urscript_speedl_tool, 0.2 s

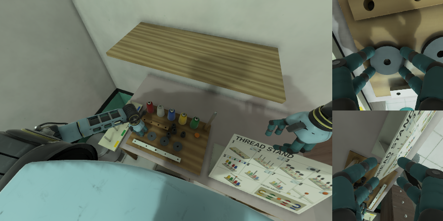R 380 395 132, 0 100 -1, 11 -1 -99, 29, tips 19 -23 131, 19 23 131, -19 23 131, -19 -23 131. L -168 707 291, 0 100 0, 84 0 -54, 37, tips 19 26 131, 19 -27 131, -19 -28 131, -19 27 131. Base. Head 18 58. Camera 729, 0 85 53, 100 0 0

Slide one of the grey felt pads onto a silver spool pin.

speedl(in_tool([0.000, 0.000, 0.000, 0.00, 0.00, 0.00]), a=5) # right
rq_move(187) # right
set_thumb([0.000, 0.000, 0.000]) # right
set_index([0.000, 0.000, 0.000]) # right
set_middle([0.000, 0.000, 0.000]) # right
set_ring([0.000, 0.000, 0.000]) # right
speedl(in_tool([0.003, -0.004, -0.079, 0.00, 0.00, 0.00]), a=5) # left
rq_move(205) # left
set_thumb([0.000, 0.000, 0.000]) # left
set_index([0.000, 0.000, 0.000]) # left
set_middle([0.000, 0.000, 0.000]) # left
set_ring([0.000, 0.000, 0.000]) # left
set_base([0.000, 0.000, 0.00])
set_head([0.00, 0.00])
